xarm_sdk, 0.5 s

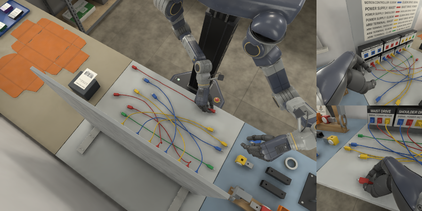R 261 178 15, 0 60 -80, 100 -1 0, 1, tips 15 34 124, 17 58 125, 6 44 71, -10 40 63, -21 39 57. L 424 356 271, -3 -61 -79, -95 26 -17, 12, tips 14 -28 124, 15 -66 126, 6 -43 74, -10 -40 66, -22 -39 60. Base. Camera 739 180 1056, -31 -23 -92, -54 84 -3
right.set_servo_cartesian([261.5, 177.9, 14.7, -180.0, -37.0, 89.5])
right.set_gripper_position(13)
right.move_thumb(15.3, 34.1, 124.1)
right.move_index(16.8, 57.6, 125.2)
right.move_middle(6.3, 43.6, 71.0)
right.move_ring(-9.8, 40.1, 62.9)
right.move_little(-20.8, 38.9, 56.9)
left.set_servo_cartesian([424.1, 356.0, 270.8, -167.8, -36.3, -112.5])
left.set_gripper_position(102)
left.move_thumb(14.4, -28.1, 124.3)
left.move_index(14.9, -65.9, 125.7)
left.move_middle(6.4, -43.4, 74.3)
left.move_ring(-10.2, -40.0, 66.0)
left.move_little(-21.6, -38.6, 59.8)
base.move(0.0, 0.0, 0.0)

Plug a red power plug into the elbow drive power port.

right.set_servo_cartesian([261.5, 178.3, 39.0, -180.0, -37.0, 89.5])
right.set_gripper_position(1)
right.move_thumb(17.1, 51.2, 118.0)
right.move_index(18.9, 42.1, 119.0)
right.move_middle(6.3, 43.7, 65.5)
right.move_ring(-9.7, 40.6, 57.5)
right.move_little(-20.7, 39.7, 53.4)
left.move_thumb(14.0, -27.5, 123.8)
left.move_index(14.7, -66.2, 125.6)
left.move_middle(6.4, -43.1, 74.1)
left.move_ring(-10.3, -39.9, 66.0)
left.move_little(-21.1, -38.6, 59.3)
